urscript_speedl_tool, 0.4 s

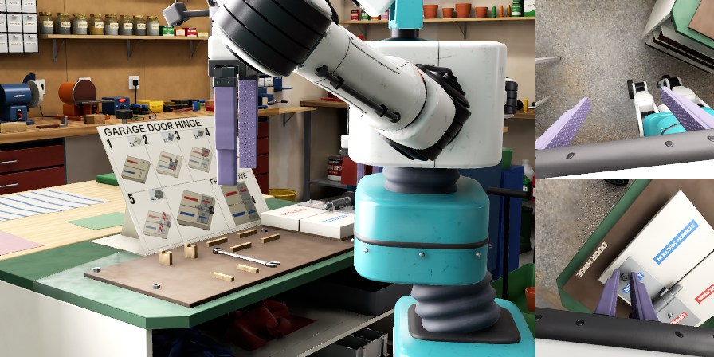R 238 373 1826, 0 100 0, -100 0 10, 19. L -38 153 1000, 0 100 0, 16 0 99, 128. Base. Camera 437, 0 17 99, 100 0 0

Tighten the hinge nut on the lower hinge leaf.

speedl(in_tool([0.000, 0.000, 0.000, 0.00, 0.01, -0.62]), a=5) # right
rq_move(255) # right
speedl(in_tool([0.000, 0.000, 0.000, 0.00, 0.00, 0.00]), a=5) # left
rq_move(0) # left
set_base([0.000, 0.000, 0.000])
